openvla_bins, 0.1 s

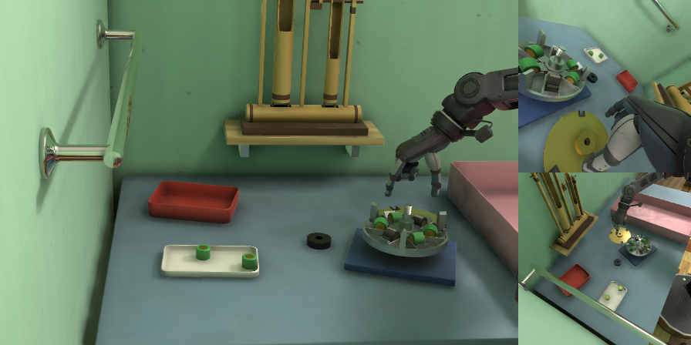R 271 33 1367, -4 93 36, -100 -1 -8, 49, tips 13 -2 105, 12 81 105, 5 37 63, -9 34 55, -18 33 50. Base. Camera 1373, 4 -93 -36

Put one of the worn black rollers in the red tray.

128 128 116 128 147 135 104 128 131 128 128 124 128 128 128 128 128 128 128 128 128 128 128 128 128
